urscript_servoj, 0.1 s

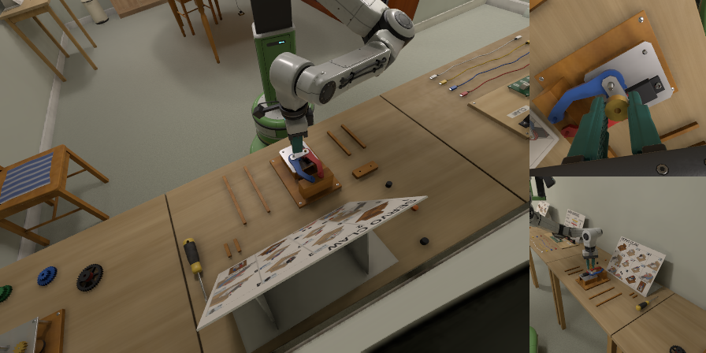R joints -59 58 92 116 -61 -102 -145, 685 -34 129, -1 0 -100, -100 0 1, 24. Torso joints 499. Base. Camera 1150 -99 648, -58 -6 -81, 11 98 -15
servoj([-1.0265, 1.0183, 1.6057, 2.0279, -1.0616, -1.7852, -2.5286])
rq_move(189)
set_torso([0.499])
set_base([0.000, 0.000, 0.0000])

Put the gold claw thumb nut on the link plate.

servoj([-1.0013, 0.9968, 1.6092, 1.9990, -1.0314, -1.7675, -2.5345])
rq_move(253)
set_base([0.000, 0.000, -0.0001])
